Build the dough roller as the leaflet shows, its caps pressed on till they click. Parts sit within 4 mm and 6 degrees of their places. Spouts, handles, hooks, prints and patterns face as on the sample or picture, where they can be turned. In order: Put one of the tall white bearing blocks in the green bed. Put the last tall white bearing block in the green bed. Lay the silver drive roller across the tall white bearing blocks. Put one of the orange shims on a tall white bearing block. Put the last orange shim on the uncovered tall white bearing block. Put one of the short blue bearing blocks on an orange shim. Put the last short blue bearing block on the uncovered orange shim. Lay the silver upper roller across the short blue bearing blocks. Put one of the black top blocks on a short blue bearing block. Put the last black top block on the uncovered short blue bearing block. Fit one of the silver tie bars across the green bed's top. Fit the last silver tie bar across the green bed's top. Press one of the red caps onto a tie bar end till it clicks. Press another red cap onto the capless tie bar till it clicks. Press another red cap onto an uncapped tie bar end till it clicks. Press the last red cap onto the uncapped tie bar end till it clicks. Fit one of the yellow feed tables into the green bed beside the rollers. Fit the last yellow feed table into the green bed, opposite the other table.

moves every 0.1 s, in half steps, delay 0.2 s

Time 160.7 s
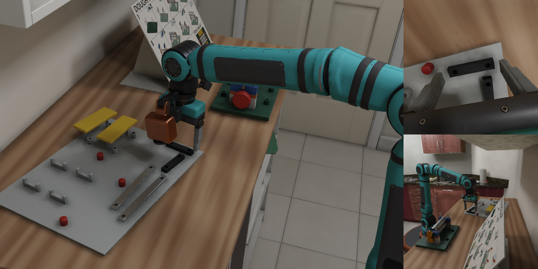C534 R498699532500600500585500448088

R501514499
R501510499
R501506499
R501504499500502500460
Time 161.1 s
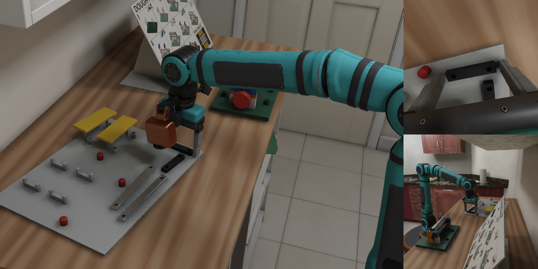C534 R498703532500600500585500448088

R501502499500502500460
R501498499500500500460
R501498499500500500490
R501498499500500500490
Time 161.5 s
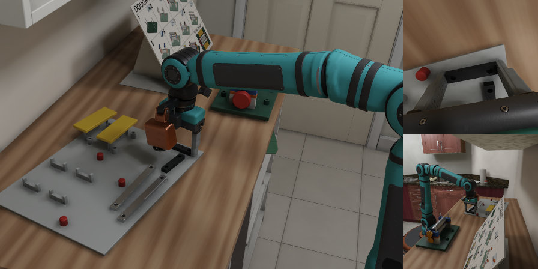C534 R498704532500600500585500448077

R501498499500500500490
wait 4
R503488500
R504476504
R515452516500498500500
R527434533500496500500
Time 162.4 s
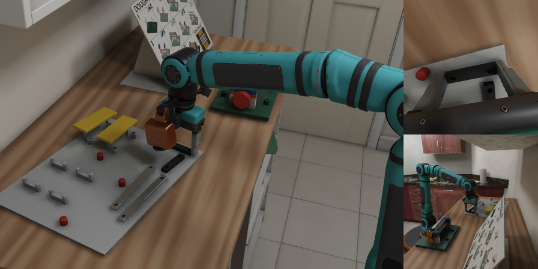C534 R498702532500600500585500448077

R546422556500492500500
R562422575501488501500
R571426589501486501500
R577432594501486499500
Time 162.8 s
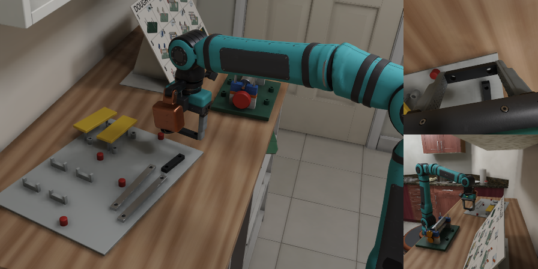C534 R504691540500600500587500451077

R580440597501486499500
R581446601501486499500
R583452602501486499500
R583456602501486499500
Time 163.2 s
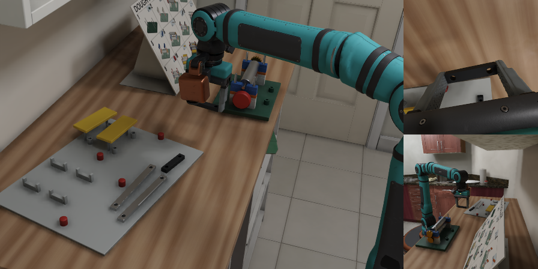C534 R518680557499600500591500459077

R584460604501486499500
R584466604501486499500
R581474598501488499500
R572484590503490497500
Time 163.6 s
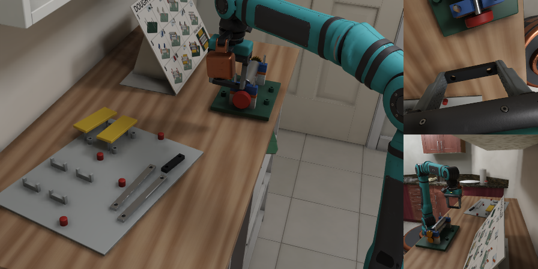C534 R530674573499600500594500466077

R554496568
R535504542
R518506519
hold
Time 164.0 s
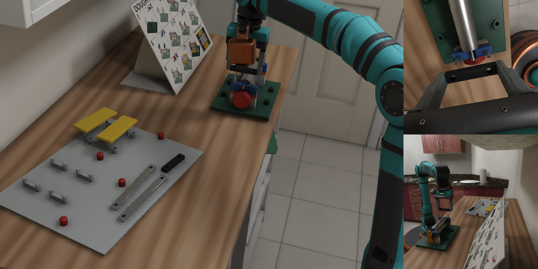C534 R542672588500600500596500471077

hold
R501498499
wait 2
R500502497
R501508496
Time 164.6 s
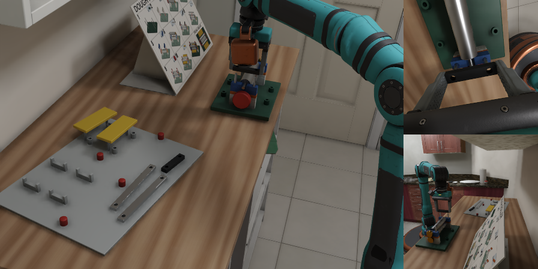C534 R543673589501600501596500471077

R501514496
R503516497
R501522499
R500530497
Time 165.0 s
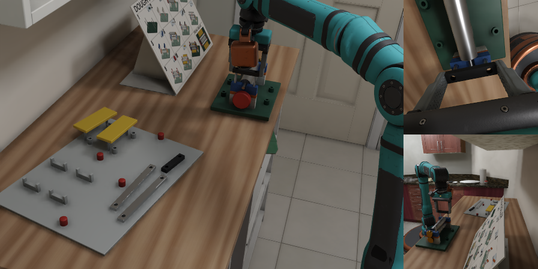C534 R543675589501600501596500471077

R501534499500500500500
R501530499
R501520499
R501512499501500501510
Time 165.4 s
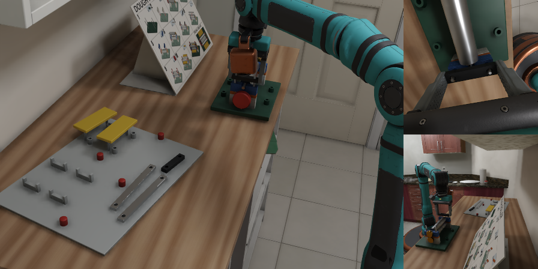C534 R543680589501600501596500472077

R501504499501500501506
hold
hold
hold
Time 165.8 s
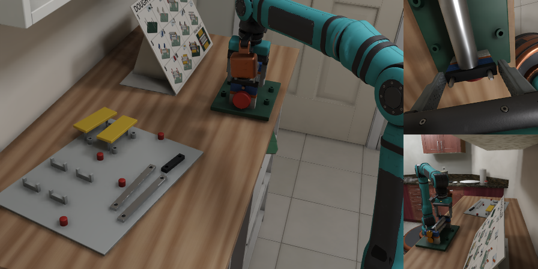C534 R543683589500600501596500472083

hold
hold
hold
R500496494
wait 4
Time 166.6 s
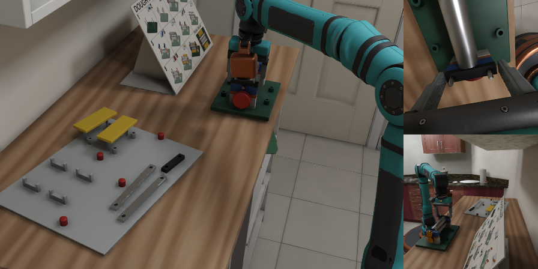C534 R543682589500600501596500472083

R500484497
R498470496
R495450490
R488440478500502500500
R471450449500504500500
